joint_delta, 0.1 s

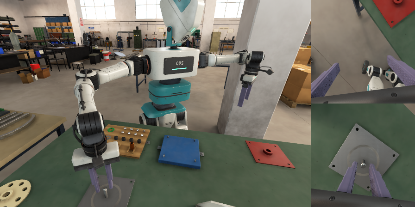R joints 86 61 -93 64 91 -83 8, 516 -507 55, 0 0 -100, -10 -100 0, 32. L joints 99 76 -88 122 -82 99 -109, 361 340 166, 0 0 -100, 43 -91 0, 128. Torso joints 371. Base. Camera 901 -481 539, -83 36 -43, 40 92 1

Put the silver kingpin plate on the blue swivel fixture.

R466493501489498535497500 B500500500
